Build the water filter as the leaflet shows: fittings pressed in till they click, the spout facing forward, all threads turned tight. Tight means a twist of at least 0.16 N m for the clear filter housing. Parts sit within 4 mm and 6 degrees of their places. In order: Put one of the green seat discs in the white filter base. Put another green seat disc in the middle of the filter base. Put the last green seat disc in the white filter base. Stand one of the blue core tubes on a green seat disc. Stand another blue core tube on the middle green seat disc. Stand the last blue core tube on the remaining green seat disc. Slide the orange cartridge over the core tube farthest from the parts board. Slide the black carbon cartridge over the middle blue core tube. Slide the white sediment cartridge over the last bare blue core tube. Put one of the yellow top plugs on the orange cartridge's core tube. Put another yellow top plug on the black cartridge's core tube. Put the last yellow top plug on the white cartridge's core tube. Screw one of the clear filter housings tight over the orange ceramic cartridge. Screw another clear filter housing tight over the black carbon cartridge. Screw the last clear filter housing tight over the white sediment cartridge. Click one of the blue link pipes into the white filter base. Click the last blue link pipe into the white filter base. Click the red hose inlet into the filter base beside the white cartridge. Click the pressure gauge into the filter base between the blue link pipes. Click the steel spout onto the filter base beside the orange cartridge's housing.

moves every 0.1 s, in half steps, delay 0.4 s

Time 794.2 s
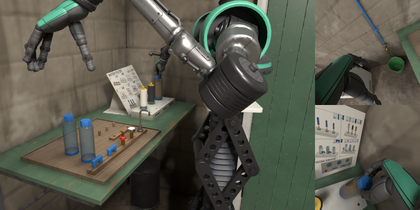C518 R501576686498600501467498595032t514525625i524571625m506572625r490541560l479540555e569544602 L450519388501600500600499492096t515512623i521394624m504394625r487393622l472396602e535523363

Rt502499500i500502500m500501500
R500500500500496500500t502506499i499497499m500498499r500499506l500499505
R500500500500484500500t503515497i499492499m500494499r500500504l501499503
R500500500500472500500t503523494i499488498m500490497r500501500l501500500
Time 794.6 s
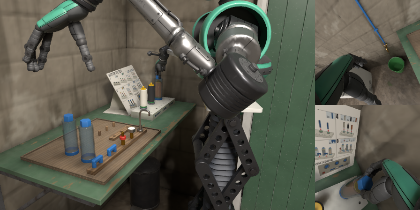C518 R501576686498600501476498597033t513524625i524571626m507573626r490541559l478540554e568544602 L450519388501600500600499492096t515512623i521394624m504394625r487393622l472396602e535523363

R500500500500476500500t503524493i499488497m499489496r500500497
Rt502524493m500490497r500500497
Rr500500497l500500498
R498500499500502500500m500490497l500501498
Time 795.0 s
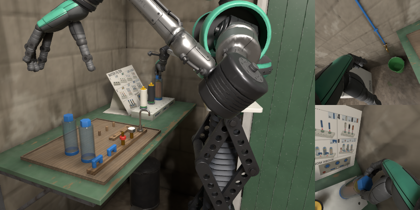C518 R501576686498600501468498595033t514524625i524571625m506572625r490540564l479539558e569544602 L450519388501600500600499492096t515512623i521394624m504394625r487393622l472396602e535523363

R498500499500518500500r500500497l500501498
R500498500500532500500t501518496i499491499m499492498l500500499e494498503
R500498500500524500500t501506499i500497499m500497499r500500501l500499500
Rt502499500i500501500m501500500l500499501
